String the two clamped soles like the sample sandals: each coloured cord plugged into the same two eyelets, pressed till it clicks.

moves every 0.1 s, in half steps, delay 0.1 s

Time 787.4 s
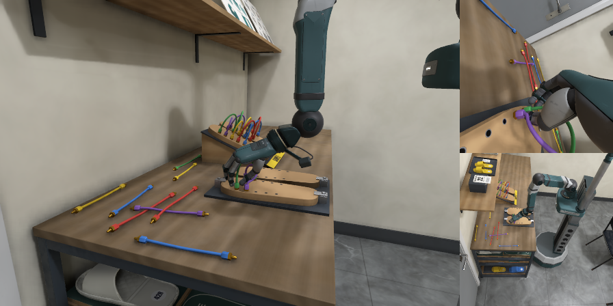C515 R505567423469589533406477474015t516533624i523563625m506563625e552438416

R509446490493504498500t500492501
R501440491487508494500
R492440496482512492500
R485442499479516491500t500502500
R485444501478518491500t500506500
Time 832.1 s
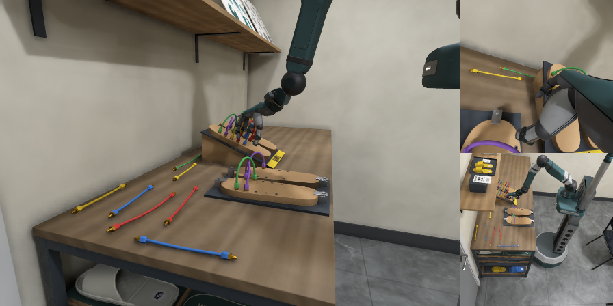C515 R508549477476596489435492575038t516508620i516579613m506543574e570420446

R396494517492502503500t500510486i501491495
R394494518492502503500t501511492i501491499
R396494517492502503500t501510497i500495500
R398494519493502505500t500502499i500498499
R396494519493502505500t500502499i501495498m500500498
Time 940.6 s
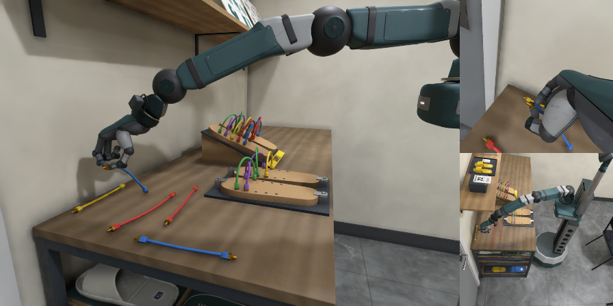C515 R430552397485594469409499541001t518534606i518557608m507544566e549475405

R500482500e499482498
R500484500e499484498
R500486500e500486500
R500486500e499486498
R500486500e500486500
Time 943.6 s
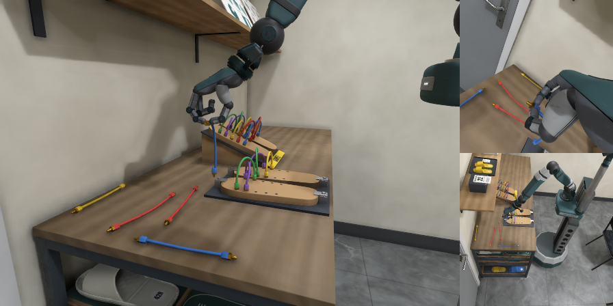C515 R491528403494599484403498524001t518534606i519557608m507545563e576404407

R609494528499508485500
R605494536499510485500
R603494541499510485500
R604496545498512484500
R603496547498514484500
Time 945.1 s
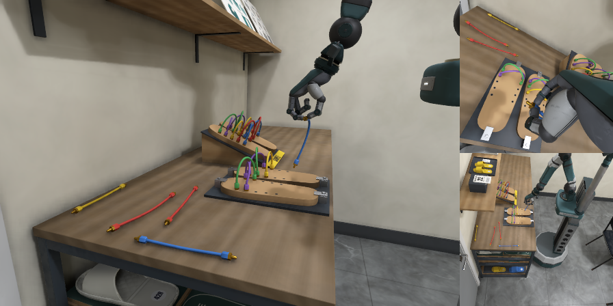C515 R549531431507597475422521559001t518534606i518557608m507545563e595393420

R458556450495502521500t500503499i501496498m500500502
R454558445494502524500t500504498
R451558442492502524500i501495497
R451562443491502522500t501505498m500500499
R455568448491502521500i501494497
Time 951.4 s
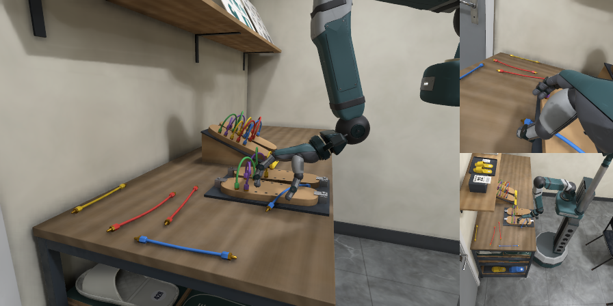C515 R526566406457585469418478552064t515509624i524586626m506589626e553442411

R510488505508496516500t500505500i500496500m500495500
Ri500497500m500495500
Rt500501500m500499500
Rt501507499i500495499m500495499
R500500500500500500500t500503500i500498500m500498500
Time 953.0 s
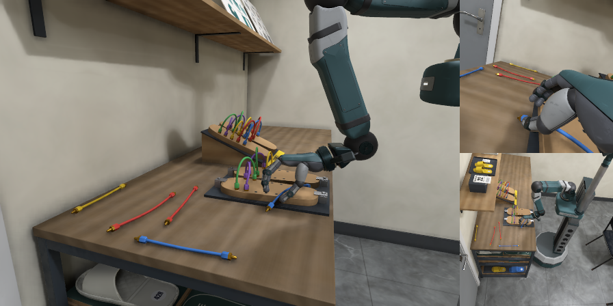C515 R527571407448581474420464548027t515526624i524567625m506568625e550456413

R492524496t500503499i500497499
R493512498t501510497i499492498m500493498
R497504499t500502500i500499500m500499500
Rt500507499i499497500m500497499
Rt501511497i499495499m500495498
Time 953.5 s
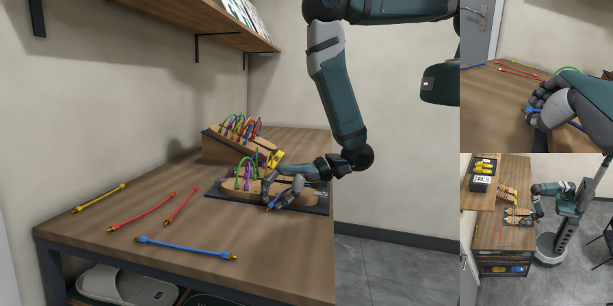C515 R526576406447581474420463547016t516532623i524563625m506564624e550462412

Rt499496502i500502501m500501501
Rt499492502
Rt499489503i501505501
Rt500495501i501502500
Rt500496501
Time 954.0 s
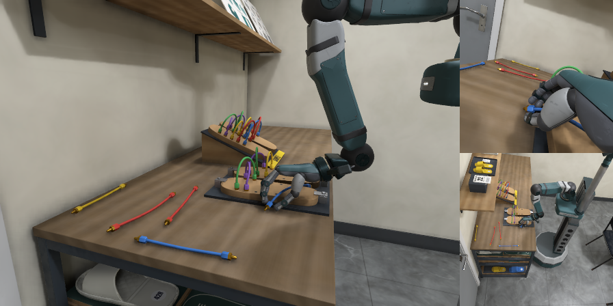C515 R526576406447581474420463547019t515531624i524565626m506565625e550462412

Rt499496501
Rt499495501
hold
hold
Rt499494500
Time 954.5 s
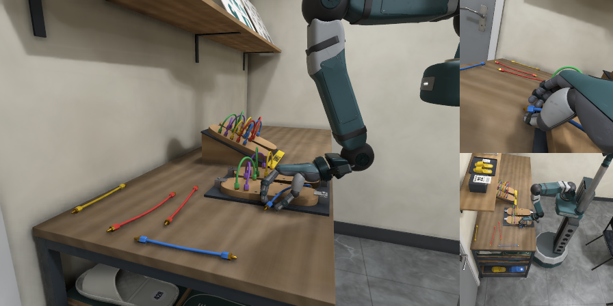C515 R526576407447581474420463547020t516530624i524565625m506565625e550461412

hold
Rt499494500
hold
Rt498495501
Rt498495501
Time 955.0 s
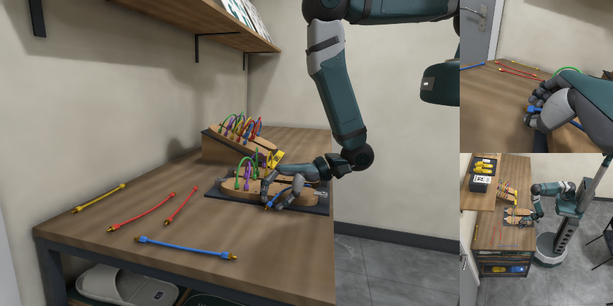C515 R526576406447581474420463547022t516528624i524565625m506565625e550461412

Rt499500501i500495500m500495500
Rt499502501
Rt499503501i500495500m500495500
Rt499504500i499494500m500495500
Rt499505500i500495500m500495500
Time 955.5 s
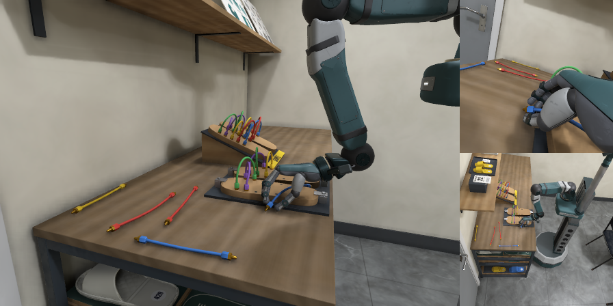C515 R526576406447581474420463547014t516531625i524560626m506560625e550461412

Rt499505500i500494500m500495500
Rt500505500i500494500m500494500
Rt500503499i499498499m500498499
Rt501509497i498496498m500496497
Rt501515494i498494496m499494495
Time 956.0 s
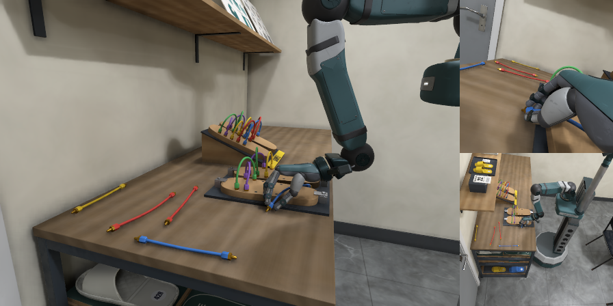C515 R526576406447581474420463547007t515534625i524555626m507556626e550462412

Rt501516494i498493497m499493496
Rt501510497i499495498m499495498
Ri499494498
hold
hold
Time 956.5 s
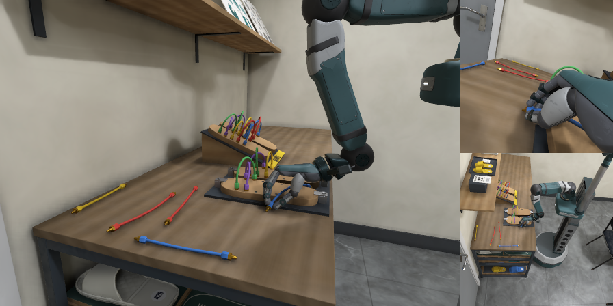C515 R526576406447581474420463547005t515536624i524556625m506556625e550462412

hold
R501472504500500496500
R501442508500502487500
R502428516500504477500
R502428523501504468500
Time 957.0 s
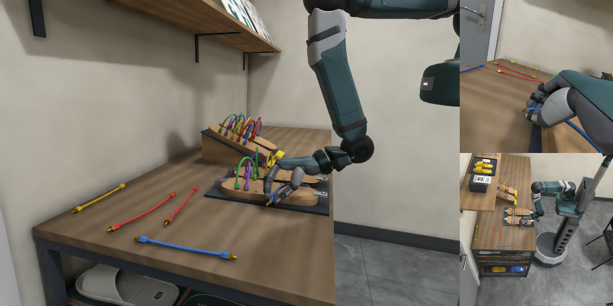C515 R526570407451583474419466547004t516536624i524555625m506555625e551453413

R503428526501504463500t499510496m500494497
R504428528499504462500t499512496i498494498
R504430528498506460500t500513496i498493498m500493497
R504432533496506461500t500514495
R508436544497508463500i498492497m500492496
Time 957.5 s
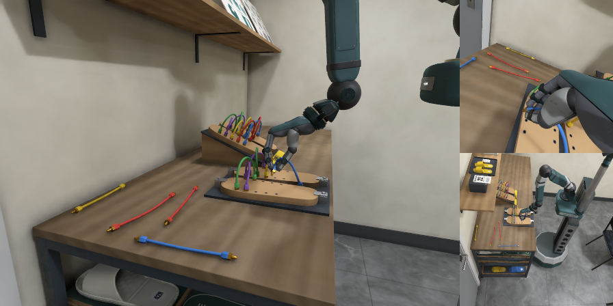C515 R528550415481595474414497551003t516537624i524555625m506555625e570411416

R513446557496512465500
R520464578495518468500
R527482597495524474500
R531494608494526479500
R530502610496526482500
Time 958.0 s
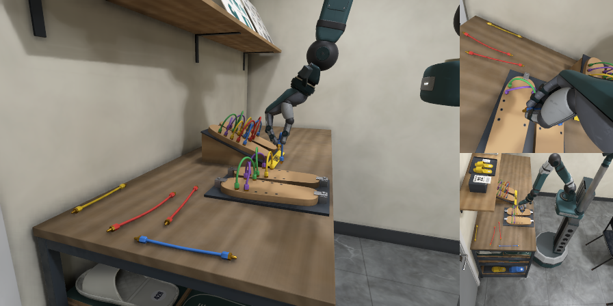C515 R533540430502596471424521562003t516537624i523554625m506555625e583401422

R530516604500520487500
R530530591504512492500
R521542556511494502500
R511550517518478508500t499513495
R504554492521470511500
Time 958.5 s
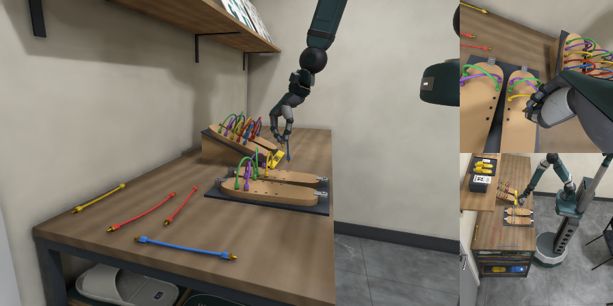C515 R540546453507596473433524570003t516537624i523554625m506555625e582407436

R501550485521470511500
R499538485521470509500t499511497i499494498m500493497
R497526486521468505500t498508497i499495498m500495497
R497518486520468503500
R497514486520468501500
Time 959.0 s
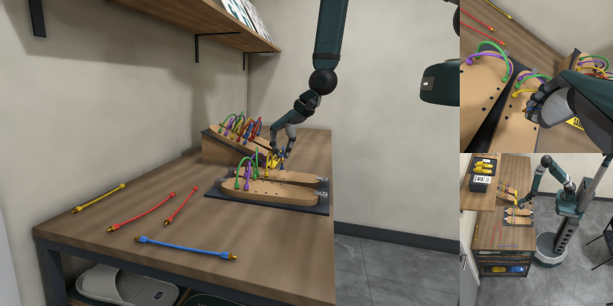C515 R540557451504600494414507550003t515536624i524554625m506555625e574416437

R498514488522468501500t499509497i499496499m500494498
R498514488522468502500
R497514486522470502500
R497514486522470501500
R498514488522470501500
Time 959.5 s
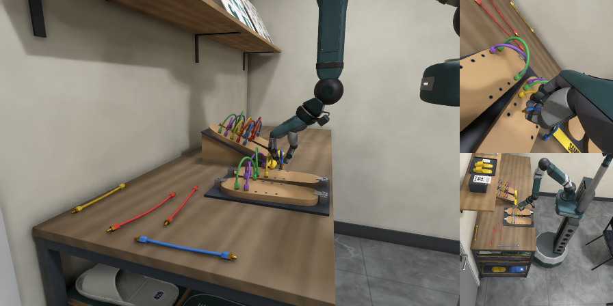C515 R539560449503599513404499527004t515536624i524554625m507556626e570420436

R496514489522470501500
R490518489520474501500
R486522490517478500500
R489522493510486498500
R495520498504494499500
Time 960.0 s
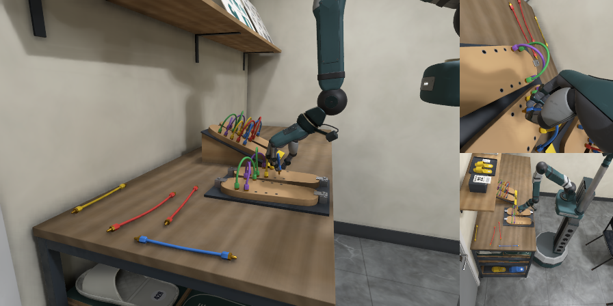C515 R537565447497595531400496501004t515536624i524554625m507556626e565426434

hold
R500504500t502511497i499495498
Rt502512497
Rt502514496i498494498m499493497
Rt502516495i498493497m499492496
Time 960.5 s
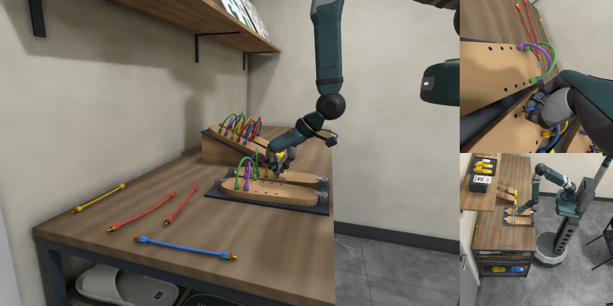C515 R536567446496594533400497499003t515536624i524553625m507555626e564429434

hold
hold
R500500500
R500496500
R496494500
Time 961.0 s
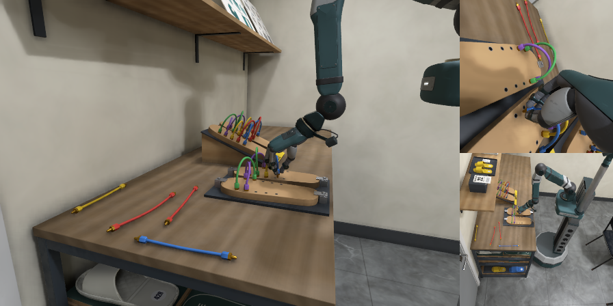C515 R536567446497594533400497499002t516537624i524554625m506555625e564428434

R489496498500498500500t500510497i499495499m500494498
R486502497
R493510498i498494498
R497510499t500511497m500494497
Rt500513496i498493498m500493497
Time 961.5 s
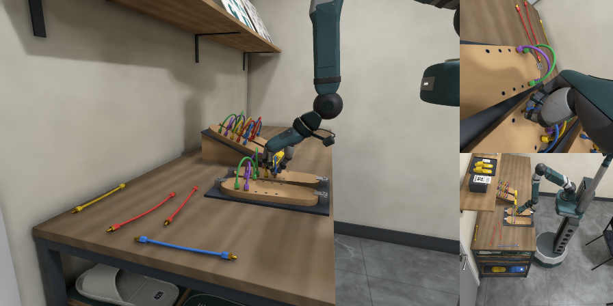C515 R534567446496594533400497498003t516536624i524554626m506554626e563429433

R500506500t500515495i498493497m500493496
Rt501517494i498492497m500492496
hold
Ri498492497
Rt500517494
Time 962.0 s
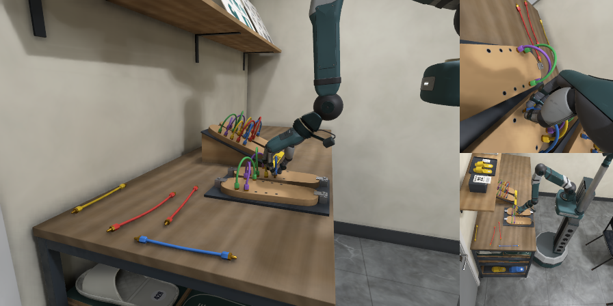C515 R534567446496594533400496498002t517536624i524553625m506553625e563429433

R496506501
hold
R497506499
R499506496
R502506499
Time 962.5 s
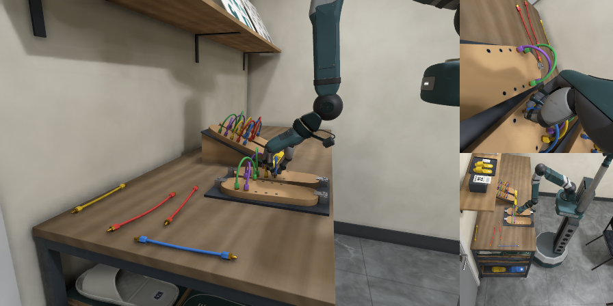C515 R534567446496594533400497498002t517536624i524553625m506553625e563429433

R503506501
R501506504
R500506504
R497506503
R498506501
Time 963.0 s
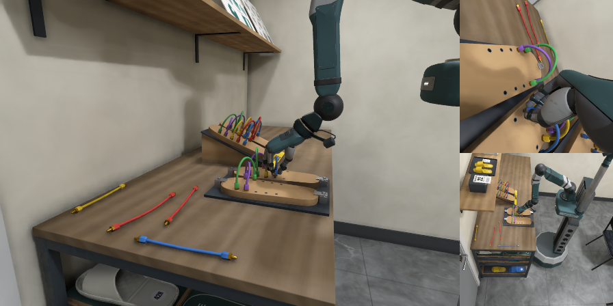C515 R534567446496594533400497498002t517536624i524553625m507553625e563429433

hold
R498506501
hold
hold
R499508503498504505500t501520493i498491496m499491496
